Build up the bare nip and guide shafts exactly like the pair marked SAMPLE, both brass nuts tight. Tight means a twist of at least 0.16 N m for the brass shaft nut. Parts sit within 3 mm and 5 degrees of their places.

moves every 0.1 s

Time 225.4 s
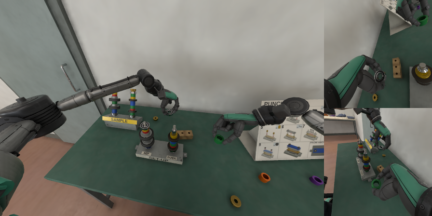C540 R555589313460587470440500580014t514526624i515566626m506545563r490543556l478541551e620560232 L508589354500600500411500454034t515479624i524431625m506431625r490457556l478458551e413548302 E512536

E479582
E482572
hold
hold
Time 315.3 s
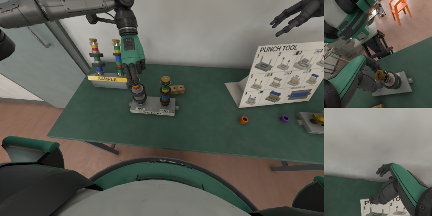C559 R617551372453587516531500595070t515504624i524589625m506589625r490540566l479540559e617517258 L471576332501600500494500600028t515476625i524433626m506433625r490457556l478458551e410520301 E508555

L499499499500556500500t503482495i498512496m500507497e532486513
Re500500500 L499499500500555500500t503483496i498511497m500506498e529475507
L499499500500554501500t502483496e523477504
L499499500500539501500i499512497
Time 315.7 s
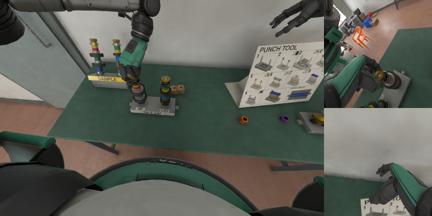C559 R617551372453587516531500595070t515504624i524589625m506589625r490540566l479540559e617517258 L471576332500600500566500575028t515476625i523432626m506433625r490457556l478458551e422512305 E508555

L499499500500518500500
L499499501500504500500t502482495
Lt502480494i498513496m500507497
L500500500500500500500t503478494i498514496m500509497
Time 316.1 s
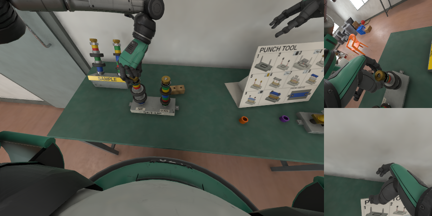C559 R617551372453587516531500595070t515504624i524589625m506589625r490540566l479540559e617517258 L471576332500600500572500569028t515476624i524433626m506433625r490457556l478458551e423512305 E508555

hold
hold
hold
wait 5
L500499500500492500500t502487497i499509498m500505498e503492499
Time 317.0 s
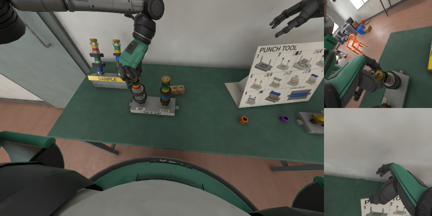C559 R617551372453587516531500595070t515504624i524589625m506589625r490540566l479540559e617517258 L471576332500600500571500570028t515476624i524433626m507434625r490457556l478458551e423512305 E508555

L499499500500481500500t500498500i500501500m500501500
L499499500500465500500t500501500i500499500m500499500e493498497
L499499500500452500500t501501500i500498500m500499500
L499499500500446500500t501501500i500498500m500498500e478505493
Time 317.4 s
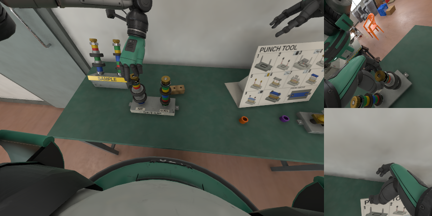C559 R617551372453587516531500595070t515504624i524589625m506589625r490540566l479540559e617517258 L471575332500600500524500597032t514478625i525431626m507431626r490457556l478458551e420511304 E508555

L500500500500444499500t501502500i500497500m500498500
L500500499500444499500t501503500i499495500m500496500r500501502l500501502
L500500498500444499500i499497499r500503504l500501503
L500499499500444500500t500500499r500502506l501502506e460503474
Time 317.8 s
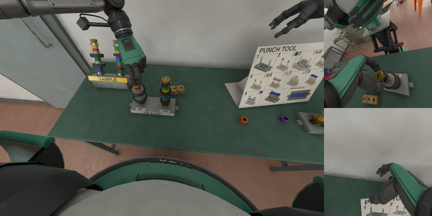C559 R617552372453587516531500595070t515504624i524589625m506589625r490540566l479540559e617517258 L471576332500600501446499584039t515481625i524427626m507427626r490460559l478460553e407514298 E508555

L500499499500444500500t500499500r500501504l500500504e460500469
L500500498500444499500l500500502
L500499499500444499500t500499500r500500502l500500502e463500462
L500500499500445499500
